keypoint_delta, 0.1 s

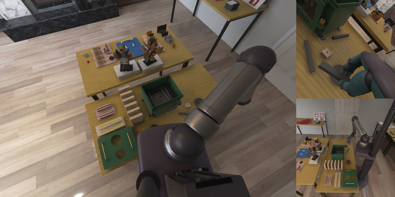R 455 829 397, 4 100 -4, -63 6 78, 10, tips 15 35 124, 23 60 125, 6 60 125, -10 41 57, -22 41 52. Base. Camera 981, 0 88 47, 100 0 0

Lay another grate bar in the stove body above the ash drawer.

R436454518505499505512500483t502519493i499490497m500491496r499501499l500501499 B500500500
